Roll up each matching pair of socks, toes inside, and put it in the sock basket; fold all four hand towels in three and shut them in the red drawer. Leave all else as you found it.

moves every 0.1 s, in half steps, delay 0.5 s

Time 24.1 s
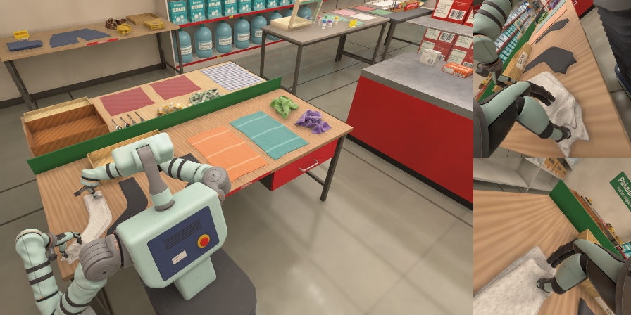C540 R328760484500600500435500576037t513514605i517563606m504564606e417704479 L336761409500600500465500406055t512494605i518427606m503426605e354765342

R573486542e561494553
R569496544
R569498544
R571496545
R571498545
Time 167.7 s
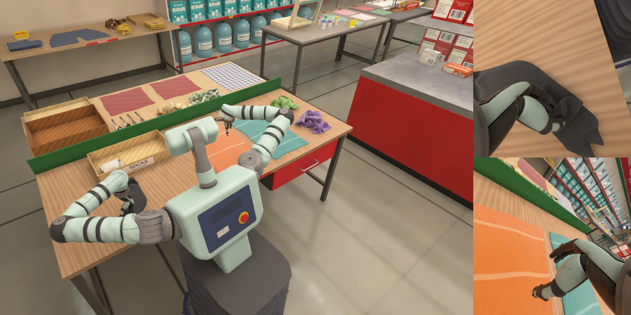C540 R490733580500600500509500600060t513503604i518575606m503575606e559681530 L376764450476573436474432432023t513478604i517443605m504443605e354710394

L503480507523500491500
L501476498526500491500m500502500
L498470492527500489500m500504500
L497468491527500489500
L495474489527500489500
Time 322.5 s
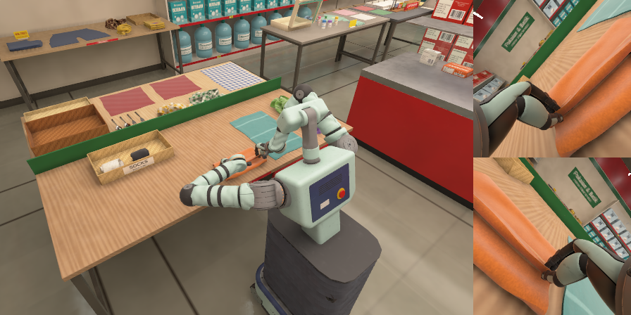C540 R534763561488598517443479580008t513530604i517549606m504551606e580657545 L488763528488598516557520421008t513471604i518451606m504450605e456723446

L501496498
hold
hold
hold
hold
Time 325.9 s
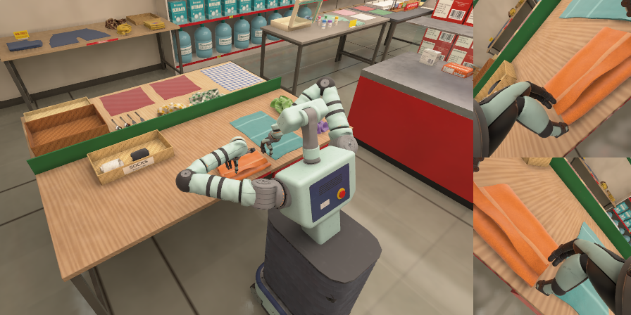C540 R544747547511598485442519579040t513513604i518565605m503566605e608654557 L498746514511598485558481420040t513487604i518434605m503434605e454703448

R495500504498500499500 L497500508497500498500
R489504509495500497500 L493504517495500497500
R484510513493500496500 L492512526493500496500
R480516515492500494500 L489516531492500494500
R480522515490500493500 L489520531490500493500
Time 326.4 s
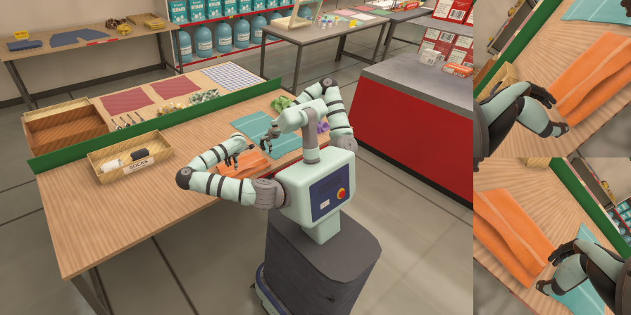C540 R543743548512598484442520579040t513513604i518565605m503566605e610653557 L497743515512598484557480421040t513487604i518434605m503434605e454701449

R483524515488500492500 L489524527488500492500
R490528510492500494500 L492528519492500494500
R497532505495500497500 L496532509497500498500
R501534498 L498532503498500499500
R501532498 L500530500
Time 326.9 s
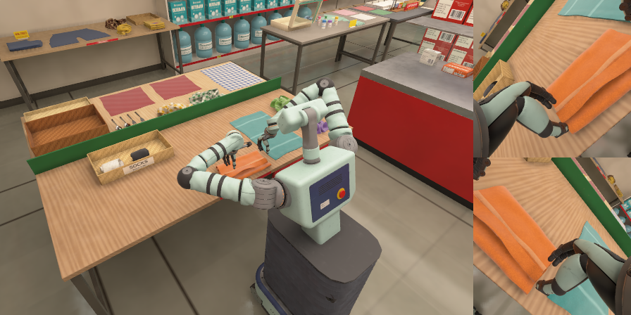C540 R539746551516597479443526578040t513513604i518565605m503566605e607656558 L495746520516596479557474422040t513487604i518434605m503434605e455703452

R503526499 L503526499
R503520499 L503518499
L501508498
R501500498
hold
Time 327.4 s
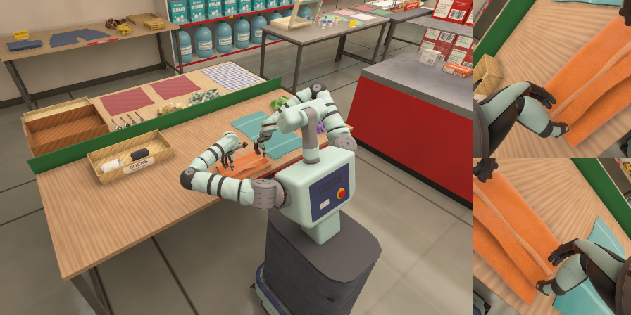C540 R537755553521594472445535576040t513513604i518565605m503566605e601663561 L493755525520594472555465424040t513487604i518434605m503434605e456709456

hold
hold
hold
R501496498
hold
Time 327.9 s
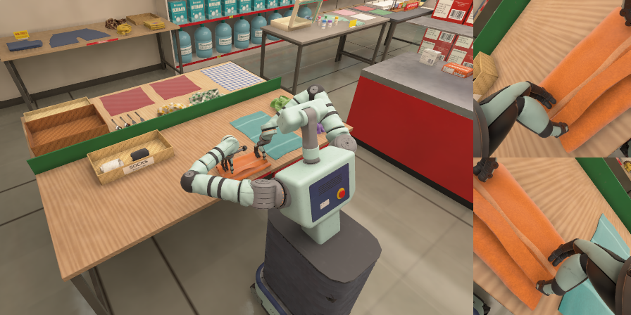C540 R537760553520594473445534576040t513513604i518565605m503566605e600666562 L493759525520594472555466424040t513487604i518434605m503434605e457712456

R501496498
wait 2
R504496493 L506498494
R511496488 L511498488
R515496481 L513496480
R518498476 L517496475
R520498470 L522496471
R522498467 L524496468
R525498466e501492496 L525496466e498504492
R526496465e501492496 L526496465
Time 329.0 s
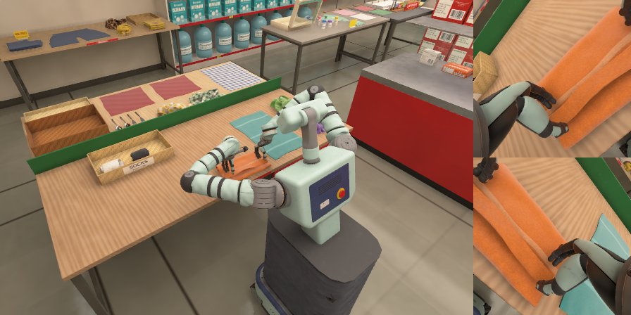C540 R538760551520594473445534576040t513513604i518565605m503566605e600665562 L494760523520594472555466424040t513487604i518434605m503434605e456712455

R527494463e499494494 L527496463
R527494463e501492496 L526494465
R521492473 L518490474500500500500
R512486486502500501500 L511486483502500501500
R503474495503500502500 L507476493503500502500
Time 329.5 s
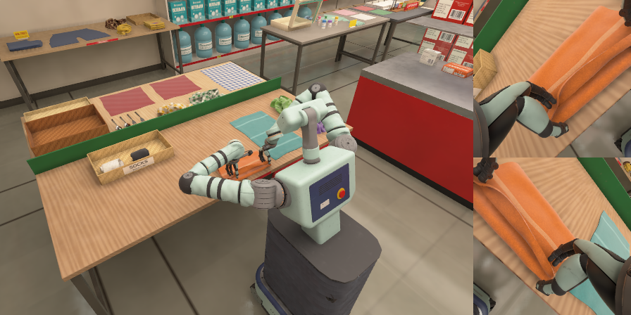C540 R544760543520594473445534576040t513513604i518565605m503566605e601663561 L500759515520594472555466424040t513487604i518434605m503434605e455711452

R499462502505500503500 L505464496505500503500
R497458505505500503500 L503458499504500505500
R496460507505500503500 L502458501504500505500
R494464513507500504500 L497462505507500504500
R489466517508500506500 L493466510508500506500
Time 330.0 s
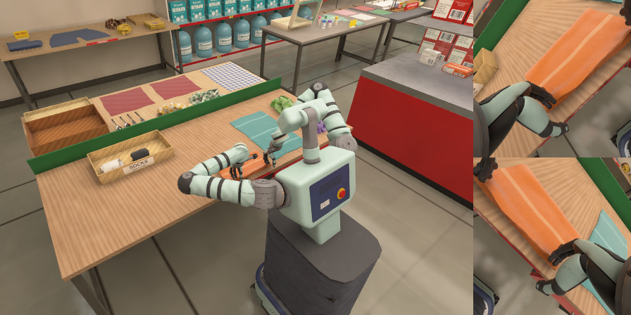C540 R549757537519594474445533577040t513513604i518565605m503566605e602660559 L505757508519594474555467423040t513487604i518434605m503434605e455709450

R488472518508500506500 L491472513508500506500
R489476517507500504500 L489474517507500504500
R490482515505500503500 L491480513505500503500
R492486512504500505500 L496486509503500502500
L498492506
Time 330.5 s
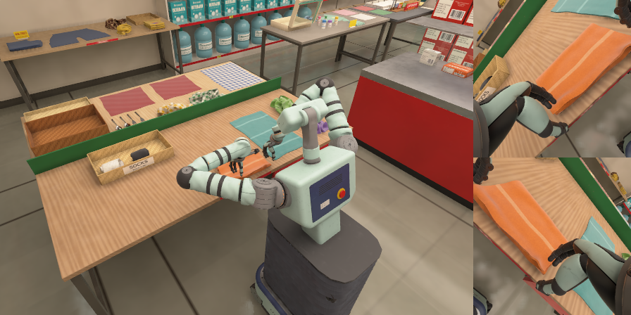C540 R547747539516596479443526578040t513513604i518565605m503566605e607654557 L504747509515597479557474422040t513487604i518434605m503434605e455702450

L502496501502500501500
R503496499 L501496498
hold
R503498499
R512498508
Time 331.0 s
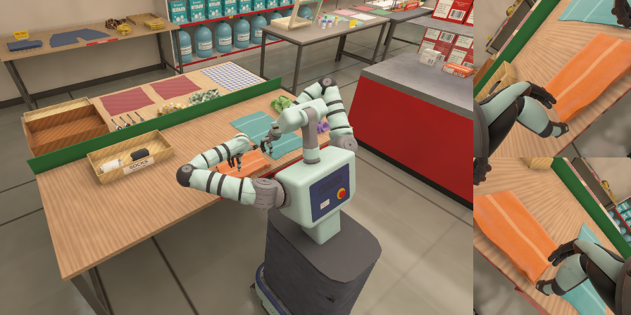C540 R543743544512598484442520579040t513513604i518565605m503566605e609652556 L501743513512598483557479421040t513487604i518434605m503434605e455699450

R524496518502500501500e528510512 L503498499
R535492531503500502500e549518521
R545492540505500503500e563520521
R554490549505500503500e578526521
R561490553506500502500e587532518
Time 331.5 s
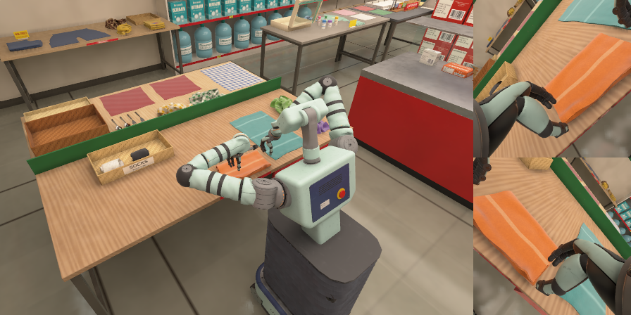C540 R544743544511598484442520579040t513513604i518565605m503566605e609652556 L501743513512598484557480421040t513487604i518434605m503434605e455699450

R562492554506500502500e590538513
R560492555505500503500e589540505
R555492551e580534496
R549492543504500501500e568538496
R538492533504502501500
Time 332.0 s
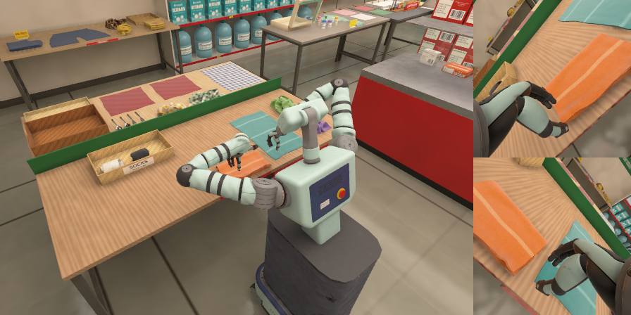C540 R555741555509599487442516580040t513513604i518565605m503566605e625656560 L501743513512598484557480421040t513487604i518434605m503434605e455699450

R528494524504502501500
R514494512
hold
R499496497500500500500
R499498497
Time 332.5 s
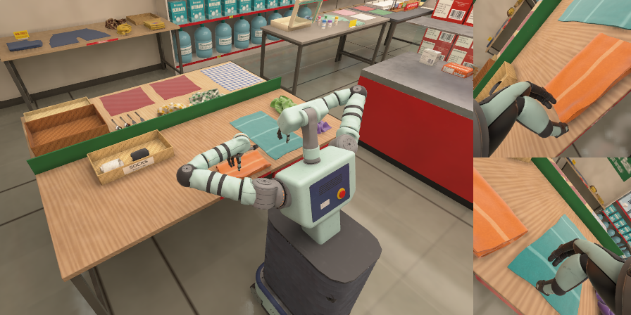C540 R569740569506599491442511580040t513513604i518565605m503566605e649667561 L501743513512598484557480421040t513487604i518434605m503434605e455699450

hold
R501498496497502501500
R498500489492506504500
R493502481482510509500
R491504474471518514500
R488504465463526519500
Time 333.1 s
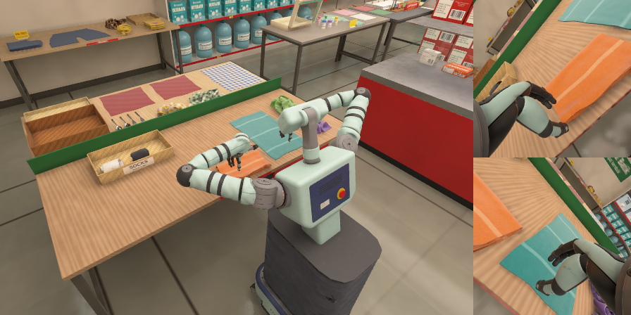C540 R572740572506599492442510581040t513513604i518565605m503566605e654669560 L501743513512598484557480421040t513487604i518434605m503434605e455699451

R482502459454532522500
R477496455444538525500
R473486455435548528500
R468476459427558530500
R464464468418564532500
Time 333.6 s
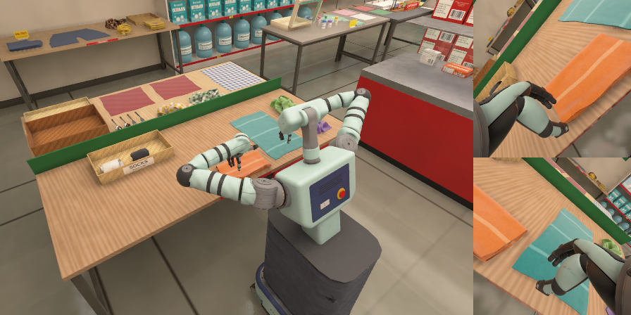C540 R570741567496597475450520584040t513513604i518565605m503566605e655671560 L501743513512598484557480421040t513487604i518434605m503434605e455699451

R462452481411572532500
R461442500402578530500
R465436522396584529500
R473436547390590527500
R486440570384592528500
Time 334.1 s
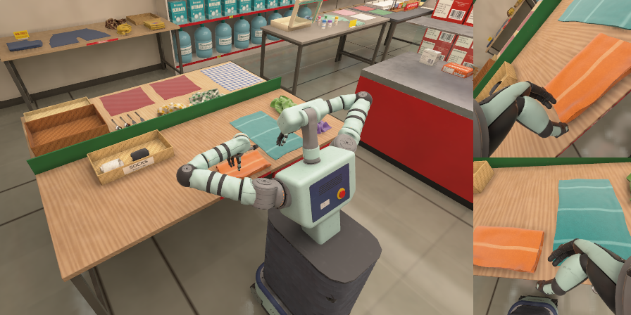C540 R561737554454562437478561576040t513513604i518565605m503566605e658675560 L501743513512598484557480421040t513487604i518434605m503434605e455699451

R503448592382594529500
R520462606380596527500
R539480613377596528500
R556498613377594528500
R569516605382592529500
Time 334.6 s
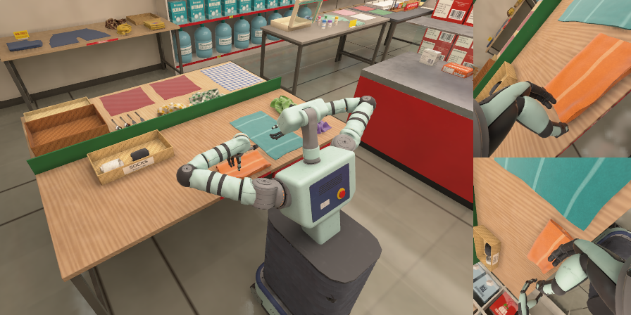C540 R550719561404491473490599501040t513513604i518565605m503566605e664680559 L501743513512598484557480421040t513487604i518434605m503434605e455699451

R579528590386592529500
R589538572391592532500
R591546552397588531500
R587550532403584529500
R582550514413580525500
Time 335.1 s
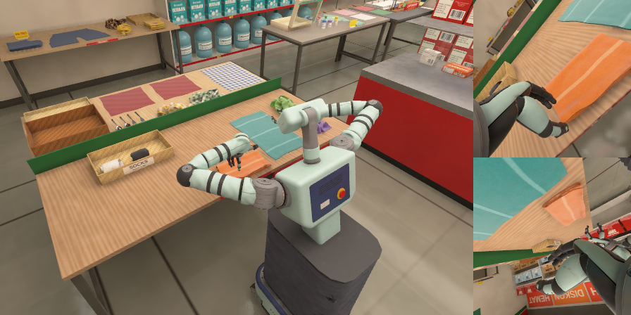C540 R560714595430498572436545438040t513513604i518565605m503566605e671683554 L501743513512598484557480421040t513487604i518434605m503434605e455699450

R573546499421576524500
R563540489428570521500e501490491
R554532481437562518500e500486493
R545526477447554515500e499488494
R535518478454546510500
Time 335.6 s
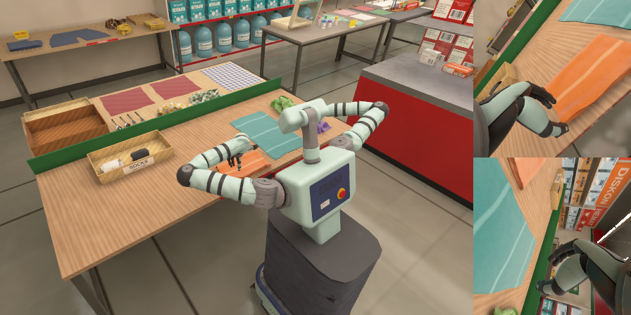C540 R585729611488569572402483500040t513513604i518565605m503566605e676683549 L502743513512598484557480421040t513487604i518434605m503434605e455699451

R527512477463538509500
R519508479472530505500
R513504485481520504500
R507500490489512502500
hold
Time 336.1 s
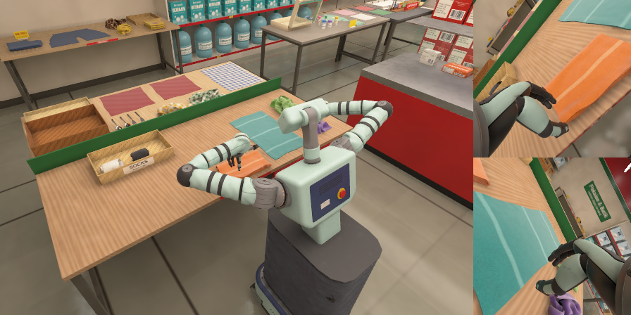C540 R601741606502598521425488565040t513513604i518565605m503566605e678679545 L502743513512598484557480421040t513487604i518434605m503434605e455699450

hold
hold
hold
hold
R499496497
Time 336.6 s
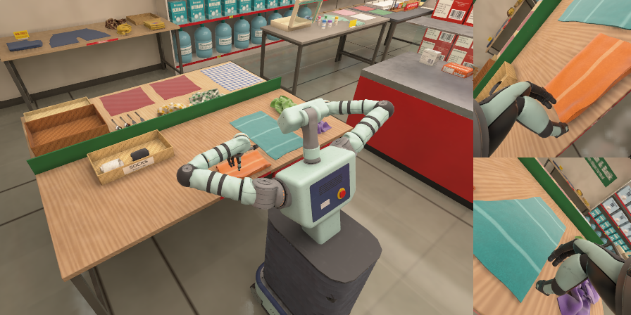C540 R605743602500600500442500581040t513513604i518565605m503566605e679678544 L502743513512598484557480421040t513487604i518434605m503434605e455699450

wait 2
R498496496
hold
R498496496 B500498500
R496496495 B500497500
R496498495 B500497500
R496498492 B500496500
R492496490 B500495500
R491496492 B500494500
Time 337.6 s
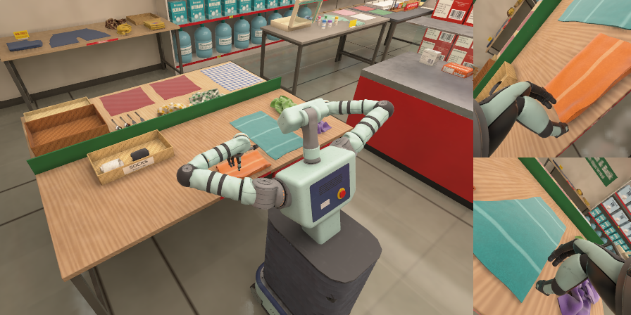C540 R604743601500600500442500581040t513513604i518565605m503566605e679678544 L502743513512598484557480421040t513487604i518434605m503434605e455699450

R491496492 B500494500
R490496490 B500493500
R486496488 B500492500
R486498488 B500491500
R486498488 B500490499
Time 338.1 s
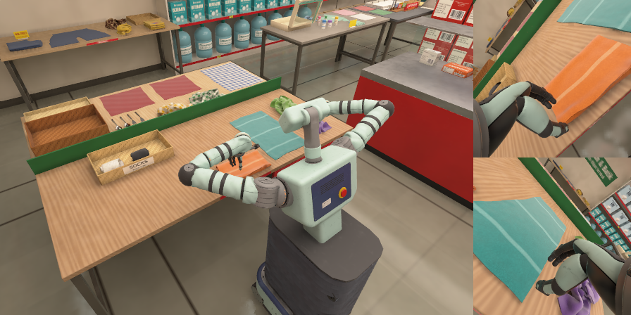C540 R604743601500600500441500581040t513513604i518565605m503566605e680679546 L503743515512598484557480421040t513487604i518434605m503434605e457699452

R485496487 B500490499
R484496484 B500489500
R481496482 B500488500
R481498485 B500488500
R481498485 B500488500
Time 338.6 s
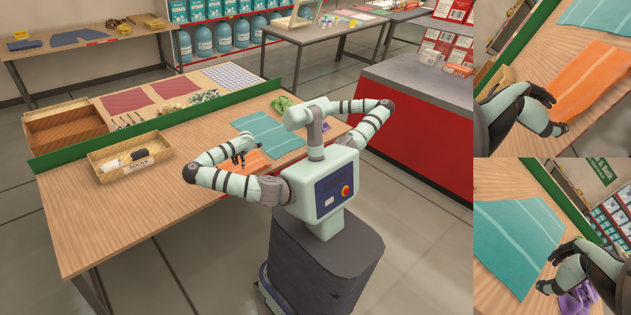C540 R605743601500600500442500581040t513513604i518565605m503566605e683680550 L507743517512598484557480421040t513487604i518434605m503434605e460699454

R478496483 B500487500
R476496482 B500486500
R478496483 B500486500
R479498481 B500485500
R477496480 B500485500
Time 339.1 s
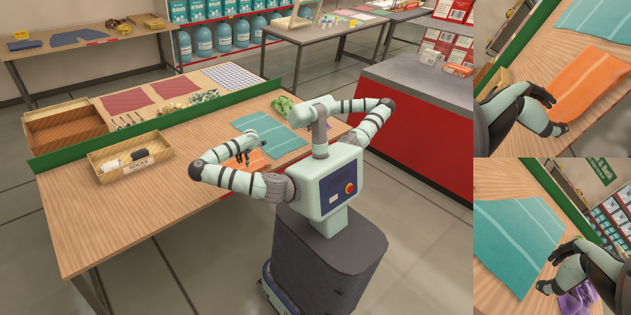C540 R605743602500600500442500581040t513513604i518565605m503566605e686681556 L512743521512598484557480421040t513487604i518434605m503434605e465699458

R475496480 B500485500
R473496479 B500484499
R475498480 B500483499
R475498480 B500483500
R475496480 B500484500
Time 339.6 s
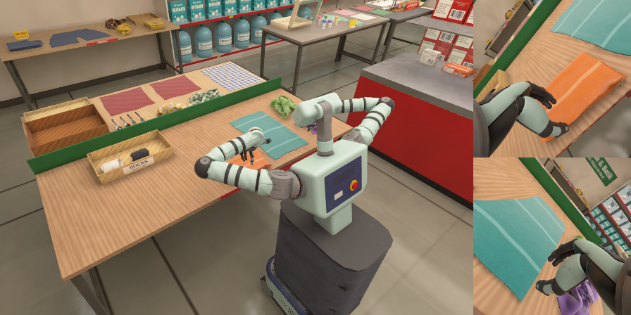C540 R605743602500600500442500581040t513513604i518565605m503566605e690684564 L518743526512598484557480421040t513487604i518434605m503434605e471699462

R474496478 B500483500
R472498476 B500483500
R473498479 B500483500
R473496479 B500483499
R473496479 B500483499
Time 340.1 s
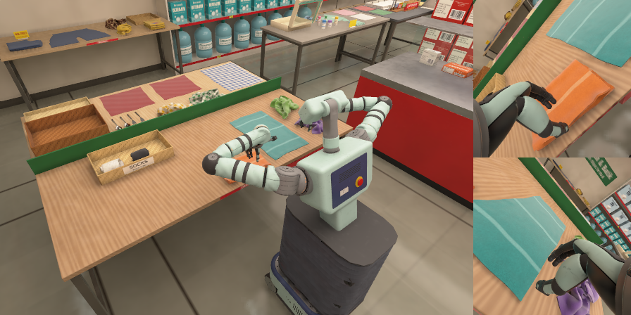C540 R605743602500600500442500581040t513513604i518565605m503566605e693688574 L526743531512598484557480420040t513487604i518434605m503434605e478699468

R473496479 B500483500
R474498478 B500483500
R474498478 B500483500
R473496479 B500483500
R473496479 B500483500
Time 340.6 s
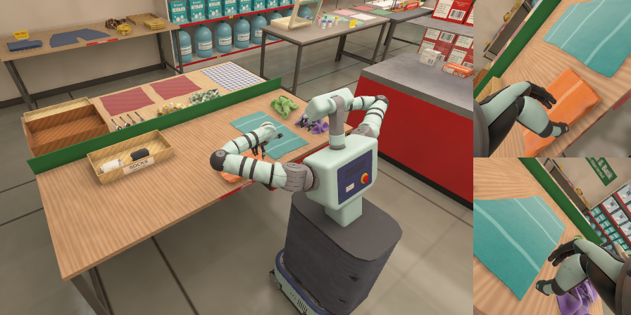C540 R606743602500600500442500581040t513513604i518565605m503566605e694693585 L534743537512598484557480420040t513487604i518434605m503434605e486699473

R475496480 B500484500
R475498480 B500484500
R475496480 B500484499
R476496479 B500484499
R477496480 B500485500
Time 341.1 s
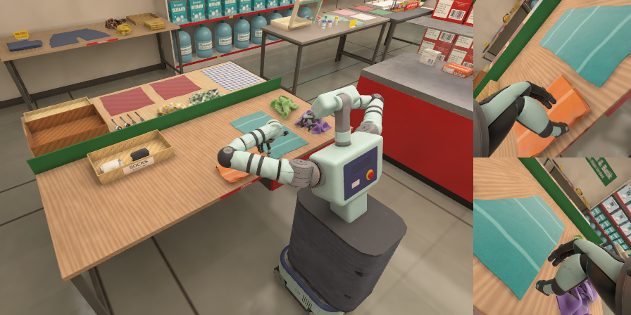C540 R606743602500600500442500581040t513513604i518565605m503566605e694696596 L541743542512598484557480420040t513487604i518434605m503434605e494699479

R476498482 B500486500
R476498482 B500486500
R478496483 B500486500
R480496484 B500487500
R482496483 B500487500
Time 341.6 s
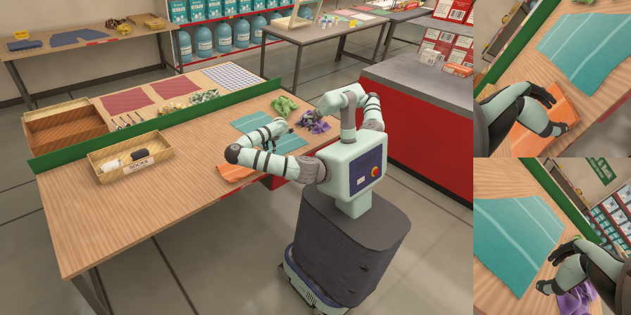C540 R606743602500600500442500581040t513513604i518565605m503566605e692699605 L549743547512598484557480420040t513487604i518434605m503434605e501699484

R482498483 B500488500
R481496485 B500488500
R483496486 B500489499
R486498488 B500490499
R485496487 B500491500
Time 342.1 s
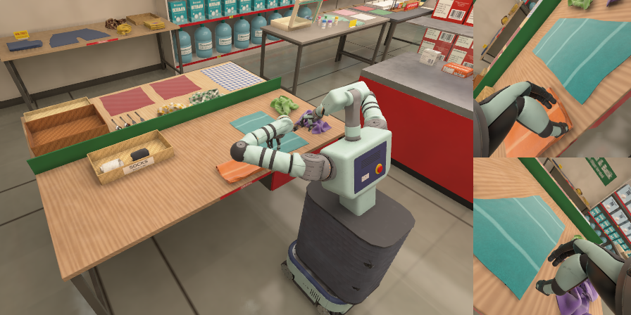C540 R606743602500600500442500581040t513513604i518565605m503566605e689700612 L555743552512598484557480420040t513487604i518434605m503434605e507699489

R486496488 B500491500
R487496487 B500492500
R490496490 B500493500
R491496492 B500494500
R491498492 B500494500
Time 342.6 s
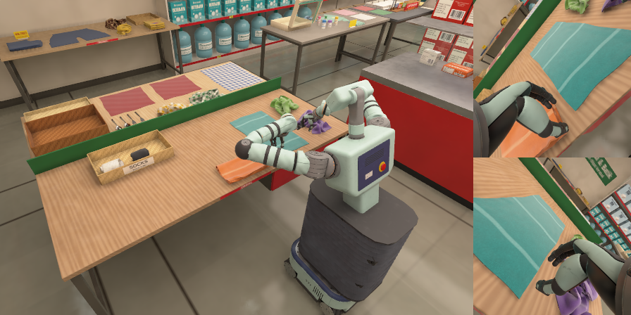C540 R607743602500600500442500582040t513513604i518565605m503566605e688700616 L560743556512598484557480420040t513487604i518434605m503434605e512699493

R493498493 B500495500
R494498494 B500496500
R497496493 B500497500
R497496493 B500498500
B500498500
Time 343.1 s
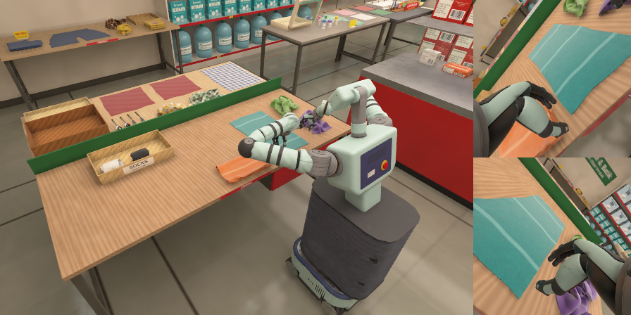C540 R607743602500600500442500582040t513513604i518565605m503566605e686700619 L563743558512598484557480420040t513487604i518434605m503434605e516699495

hold
hold
hold
hold
R499502497 L498502506502500501500
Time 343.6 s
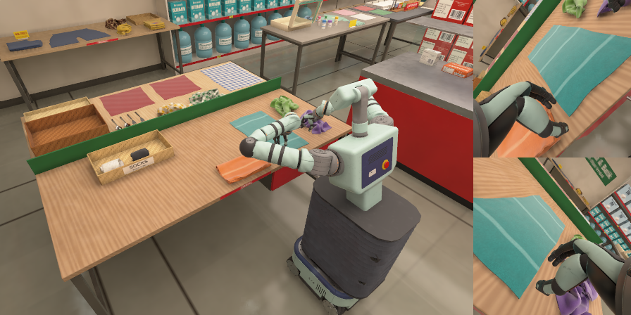C540 R607743602500600500442500582040t513513604i518565605m503566605e686700620 L565743559512598484557480420040t513487604i518434605m503434605e518699496

R498508496 L495510514505500503500
R497516498 L493518522507500504500
R497524498 L492524526510500507500
R496532495 L492530526512500508500
R496534495 L492536523512498508500
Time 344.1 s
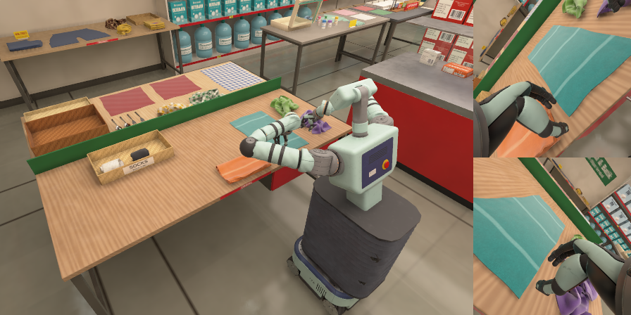C540 R607743602500600500442500582040t513513604i518565605m503566605e686700620 L565743559512598484557480420040t513487604i518434605m503434605e518699497

R498538499500498500500 L492540519512498508500
R500540500 L494542513510500507500
R501540498 L496540507508500506500
R501538498 L497536505507500504500
R501530498 L499530502505500503500
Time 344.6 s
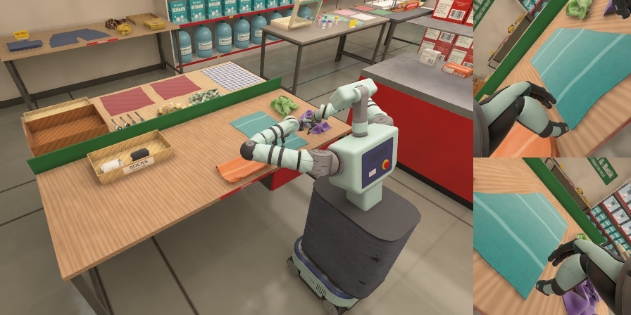C540 R606750602500600500442500582040t513513604i518565605m503566605e684704620 L562750566506599491558489419040t513487604i518434605m503434605e518705499

R501522498 L501522498503500502500
R501510498 L501510498
L501500498502500501500
hold
hold
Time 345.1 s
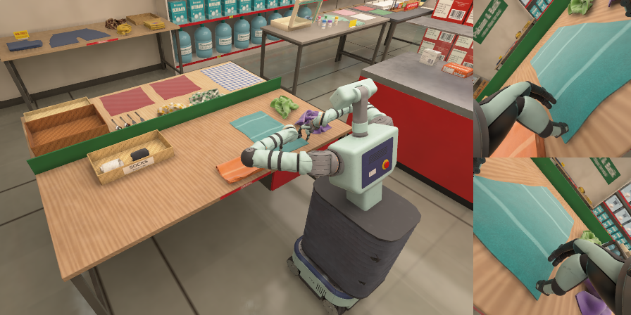C540 R605762602501600500441500581040t513513604i518565605m503566605e684712620 L560762570501600499559498419040t513487604i518434605m503434605e519716499

hold
R501498498
R501500498 L501500498
R501502498 L501504498
R501504498 L503508499
R501504498 L502510501
R501504498 L500510500
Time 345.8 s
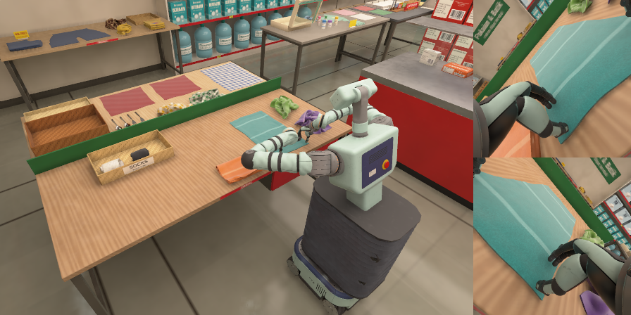C540 R605764602500600500441500581040t513513604i518565605m503566605e684715620 L560764570500600500559500419040t513487604i518434605m503434605e519718498

R500504500 L501510498
R500506500 L501510498
R499506497 L501508498
R499504497 L501506498
R500504500 L501504498
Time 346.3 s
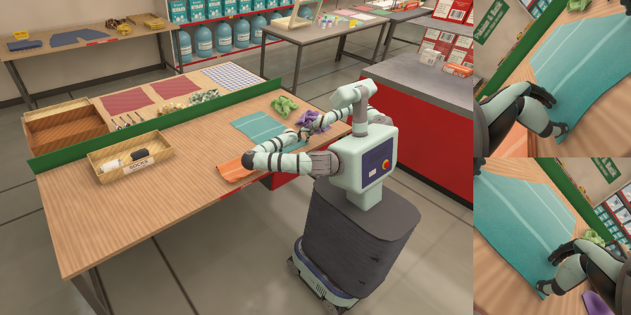C540 R605765602500600500441500581040t513513604i518565605m503566605e684716620 L560766570500600500559500419040t513487604i518434605m503434605e520720498

R500504500 L501502498
Ri500501501
hold
Rm500501501 Lt500499500m501499501
hold
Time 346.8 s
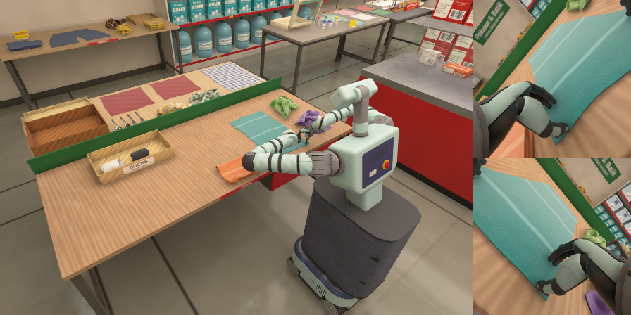C540 R605767602500600500441500581040t513513604i518565605m503566605e684717619 L560768570500600501559501419040t513487604i517434605m503435605e520721498

Li501500500
Ri500502500
R501502498t500505500i500495500m500496500 L500502500t500495500i500505500m500505500
hold
Rm500496500 L501500498i500505500m500505500
R502500497t500504500i500494500m500496500 Lt500496500i500505500m500505500
R502500497t500504500i500494500m500496500 L502502497t500496500i500505500m500505500
Rt500504500i500494500m500496501 Lt500496500i500505500m500505500
Rt500504500i500494499m500496500 Lt500495500i500505500m500505500
